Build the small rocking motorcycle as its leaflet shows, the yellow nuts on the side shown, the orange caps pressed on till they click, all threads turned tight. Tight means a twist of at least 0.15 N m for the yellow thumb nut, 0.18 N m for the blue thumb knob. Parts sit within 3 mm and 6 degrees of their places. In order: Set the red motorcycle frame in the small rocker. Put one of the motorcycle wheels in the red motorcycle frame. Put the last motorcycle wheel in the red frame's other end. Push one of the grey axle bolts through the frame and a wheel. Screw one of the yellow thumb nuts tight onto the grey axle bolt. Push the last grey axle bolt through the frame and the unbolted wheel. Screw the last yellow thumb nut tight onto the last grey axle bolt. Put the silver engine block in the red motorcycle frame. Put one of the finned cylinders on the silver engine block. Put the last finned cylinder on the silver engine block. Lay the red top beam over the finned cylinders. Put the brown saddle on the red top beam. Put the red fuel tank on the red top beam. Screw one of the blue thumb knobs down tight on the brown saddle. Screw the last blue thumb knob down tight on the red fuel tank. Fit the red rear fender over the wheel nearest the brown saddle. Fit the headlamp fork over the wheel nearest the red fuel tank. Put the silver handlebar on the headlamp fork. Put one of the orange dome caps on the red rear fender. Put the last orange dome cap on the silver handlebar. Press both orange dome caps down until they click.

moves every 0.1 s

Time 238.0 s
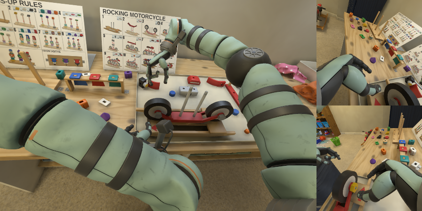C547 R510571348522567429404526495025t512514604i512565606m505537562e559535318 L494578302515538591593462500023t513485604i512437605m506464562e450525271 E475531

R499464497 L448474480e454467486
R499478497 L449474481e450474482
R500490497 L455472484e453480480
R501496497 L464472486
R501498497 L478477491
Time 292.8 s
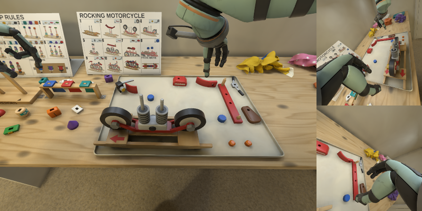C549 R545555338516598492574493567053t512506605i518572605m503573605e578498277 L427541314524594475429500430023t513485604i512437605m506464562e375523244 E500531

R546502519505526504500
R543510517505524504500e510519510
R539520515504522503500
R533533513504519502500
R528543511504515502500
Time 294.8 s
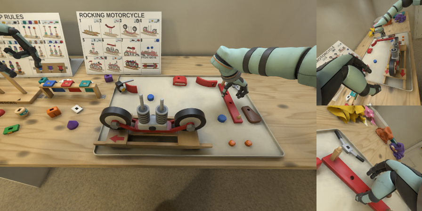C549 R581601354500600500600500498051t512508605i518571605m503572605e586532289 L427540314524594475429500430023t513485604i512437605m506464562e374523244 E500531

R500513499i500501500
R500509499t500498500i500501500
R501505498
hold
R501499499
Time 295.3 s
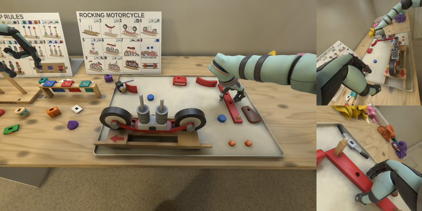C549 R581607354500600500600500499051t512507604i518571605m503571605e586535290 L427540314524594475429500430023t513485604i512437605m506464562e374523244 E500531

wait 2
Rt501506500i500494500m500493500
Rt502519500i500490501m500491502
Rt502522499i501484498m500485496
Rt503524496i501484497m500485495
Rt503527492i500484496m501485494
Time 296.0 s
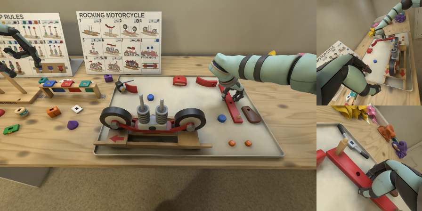C549 R581607354500600500600500499028t514520605i519561605m503561605e586535290 L427540314524594475429500430023t513485604i513437605m506464562e374523244 E500531

Rt502526493i500484496m501486494
Rm501486494
Ri499485495
Rt501527492
hold
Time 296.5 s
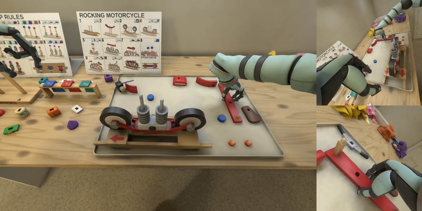C549 R581607354500600500600500499026t515519606i520558605m504558603e586535290 L427540314524594475429500430023t513485604i512437605m506464562e374523244 E500531

hold
R500496498
R500491499
R501481499
R501472498
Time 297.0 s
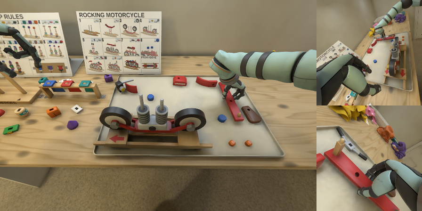C549 R581603354500600500600500499026t515519606i520558604m504558603e586532289 L427540314524594475429500430023t513485604i512437605m506464562e374523244 E500531

R497462497500498500500
R493456495500495500500
R483459490499490501500e503476491
R472465484499485501500e503479492
R462471479498480501500
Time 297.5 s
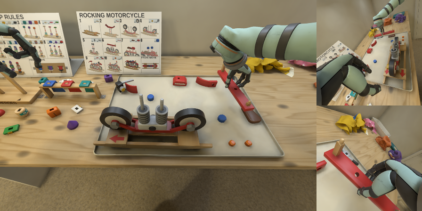C549 R573583350499600500599500514026t515519606i520558604m504557603e588519285 L427540314524594475429500430023t513485604i512437605m506464562e374523244 E500531

R456476477498476501500
R453478476498475502500
R452478475498474502500
R453478475498474502500
R453478475498474502500
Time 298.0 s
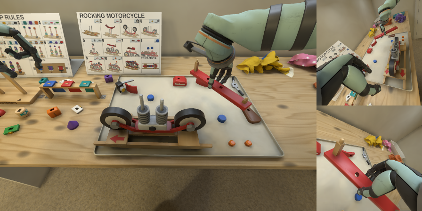C549 R548571337498600497581503558026t515519606i520557604m504557603e587508280 L427541314524594475429500430023t513485604i512437605m506464562e374523244 E500531

R453479475498474502500
R452479475498474502500
R452478475498474502500
R452478475498474502500
R452478475498474502500
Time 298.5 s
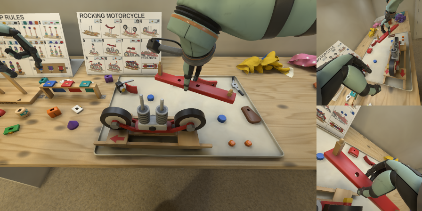C549 R521560324499600493544507590026t515519606i520557604m504557603e581501279 L427541314524594475429500430023t513485604i512437605m506464562e375523244 E500531

R453479475499475502500
R457482477499476502500
R463486480498479502500
R474495486498485502500
R484503491499491502500e494508507
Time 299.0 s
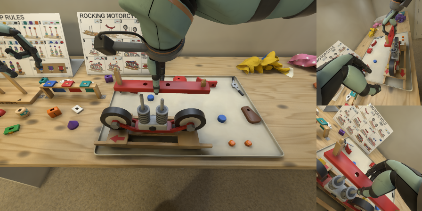C549 R500552313500600491505509599026t515519606i520557604m504557603e573499280 L427541314524594475429500430023t513485604i512437605m506464562e375523245 E500531

R493505495e497509507
R499504498500499501500
hold
hold
R501499499
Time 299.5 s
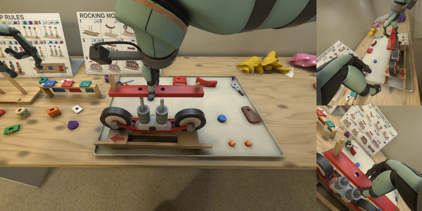C549 R498554312499600490501510600026t515519606i520557604m504557603e572501281 L427541314524594475429500430023t513485604i512437605m506464562e375523245 E500531

hold
hold
hold
hold
R501500500499500501500
R500502500
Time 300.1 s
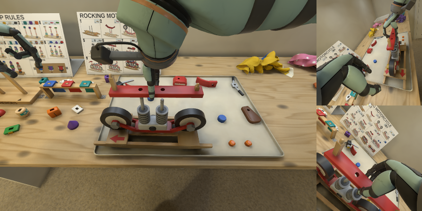C549 R498555312499599490501510599026t515519606i520557604m504557603e572501281 L427541314524594475429500430023t513485604i512437605m506464562e375523245 E500531

R501503500499501501500
R501503500
R501503500
R501504499
R501504498
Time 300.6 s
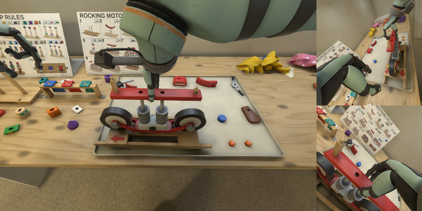C549 R497558313498599489502511599026t515519606i520557604m504557603e572503282 L427541314524594475429500430023t513485604i512437605m506464562e375523245 E500531

R501504499
R501503499
R501503499
R501504498
R501504498
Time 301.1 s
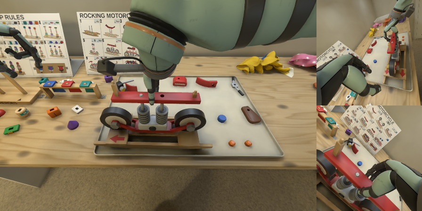C549 R497561313498599489502511599026t515519606i520557604m504557603e572504283 L427541314524594475429500430023t513485604i512437605m506464562e375523245 E500531

R501503499
hold
R501499499
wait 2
R501500499
R501504499
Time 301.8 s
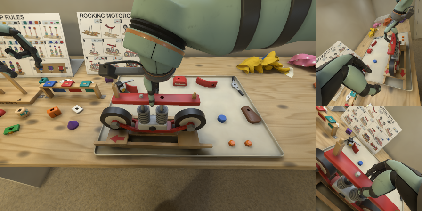C549 R497562313498599489502511599026t515519606i520557604m504557603e572505284 L427541314524594475429500430023t513485604i512437605m506464562e375523245 E500531

R501509499
R501514499
R501516499
R501514499
R501508498
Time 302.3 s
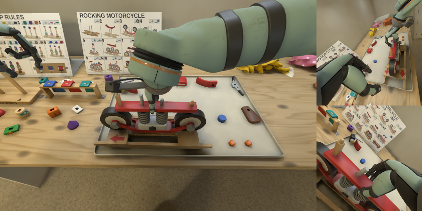C549 R497571313498599489502511599026t515519606i520557604m504557603e571509286 L427541314524594475429500430023t513485604i512437605m506464562e375523244 E500531

R501503498
R501500499
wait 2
Rt500515497i499493498m500494498
Rt500501500i500500501m500499500
Rt500499500i500501500m500501500
Rt500499500i500502500m500502500
Rt500499500i500502500m500502500
Rt500498500i500503500m500503500
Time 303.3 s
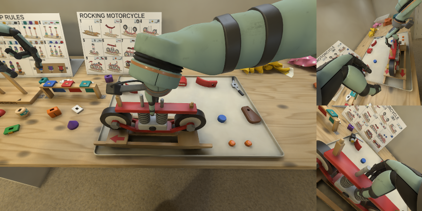C549 R497571313498599489502511599031t515516606i520560605m504560603e571509286 L427541314524594475429500430023t513485604i512437605m506464562e375523245 E500531

Rt499490498i500509500m500509501
Ri499510500m500511501
Rt499494498i498507500m500508501
Rt499499499i498502500m500503501
Rt499502500m500499501
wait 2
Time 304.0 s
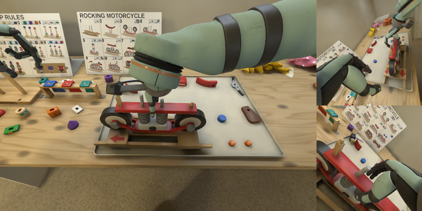C549 R497571313498599489502511599047t513509605i518569605m504569605e571509286 L427541314524594475429500430023t513485604i512437605m506464562e375523245 E500531

R501498499
R501494499
R501489499
R502483499
R504476499
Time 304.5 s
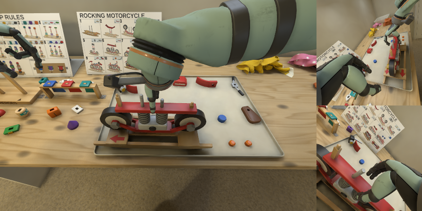C549 R498566313498599489502511599047t513510605i518569605m504569605e572507285 L427541314524594475429500430023t513485604i512437605m506464562e375523244 E500531

R511474501500504500500
R522478504500508500500
R534483507501513499500
R546488510501518498500
R553491512501521498500
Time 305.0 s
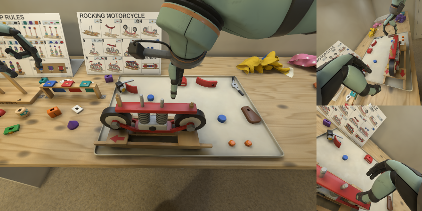C549 R515557317496599490525510596047t513510605i518569605m504569605e581501279 L427541314524594475429500430023t513485604i512437605m506464562e375523245 E500531

R556494512501522498500
R557496512501523498500 L501498499
R557498512501523497500
R557499512501522497500
R556498512502522497500
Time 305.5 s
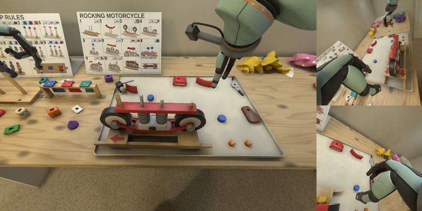C549 R546556324496600494563507577047t513510605i518569605m504569605e596501270 L427541314524594475429500430023t513485604i512437605m506464562e374523245 E500531

R556500512502523497500
R556502512501522498500
R553509511501521498500
R547519510502519497500
R540530509502516497500
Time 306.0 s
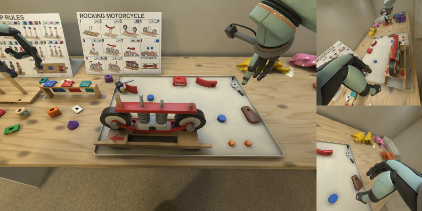C549 R571560330497600497586504550047t513510605i518569605m504569605e604505266 L427541314524594475429500430023t513485604i512437605m506464562e374523245 E500531

R535539508501514498500
R531545506501512499500
R530547505501511499500
R529545505501511499500
R526541505501511499500
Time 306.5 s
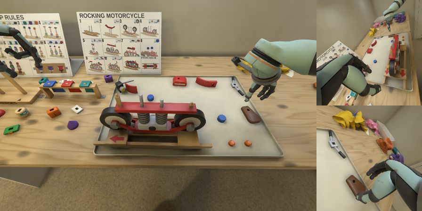C549 R590587335499600498597502526047t513510605i518569605m504569605e608517270 L427541314524594475429500430023t513485604i512437605m506464562e374523244 E500531

R520533504501508499500
R514522502501505499500
R508511500501503499500
hold
hold
hold
